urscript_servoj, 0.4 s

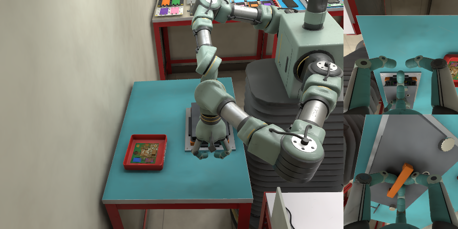R joints 111 -6 -111 98 -93 78 -106, 384 109 52, 0 -1 -100, 100 1 0, 12, tips 0 -17 131, 10 7 131, -10 8 131. L joints 95 70 -86 123 -124 119 44, 386 345 94, 0 0 -100, 86 51 0, 22, tips 0 20 132, 16 -10 133, -16 -10 133. Torso joints 254. Base. Camera 403 1055 825, 10 -78 -62, -99 -6 -9
servoj([1.9335, -0.1089, -1.9325, 1.7135, -1.6265, 1.3666, -1.8512]) # right
rq_move(233) # right
set_thumb([0.000, -0.017, 0.131]) # right
set_index([0.010, 0.007, 0.131]) # right
set_middle([-0.010, 0.008, 0.131]) # right
servoj([1.6667, 1.2154, -1.4947, 2.1510, -2.1644, 2.0807, 0.7685]) # left
rq_move(215) # left
set_thumb([0.000, 0.020, 0.132]) # left
set_index([0.016, -0.010, 0.133]) # left
set_middle([-0.016, -0.010, 0.133]) # left
set_torso([0.254])
set_base([0.000, 0.000, 0.0000])

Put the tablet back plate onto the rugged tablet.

servoj([1.9258, -0.1126, -1.9374, 1.7087, -1.6313, 1.3617, -1.8410]) # right
rq_move(255) # right
set_thumb([0.000, -0.015, 0.130]) # right
set_index([0.009, 0.005, 0.130]) # right
set_middle([-0.009, 0.005, 0.130]) # right
servoj([1.6661, 1.2166, -1.4948, 2.1504, -2.1641, 2.0796, 0.7674]) # left
rq_move(214) # left
set_thumb([0.000, 0.019, 0.132]) # left
set_index([0.017, -0.010, 0.133]) # left
set_middle([-0.017, -0.010, 0.132]) # left
set_base([0.000, 0.000, 0.0003])
